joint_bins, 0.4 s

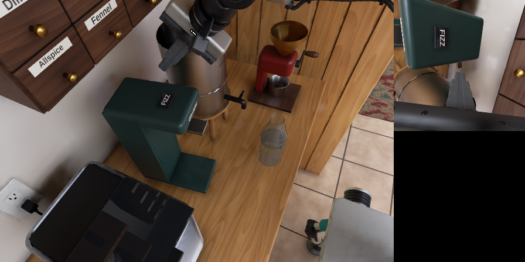R joints 14 36 15 62 -6 42 -95, 788 -47 379, 66 3 -75, 75 4 66, 0. Torso joints 287. Camera 467 317 759, 35 -47 -81, -88 -46 -12

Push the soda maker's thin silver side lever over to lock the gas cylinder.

119 164 127 80 124 139 127 0 128
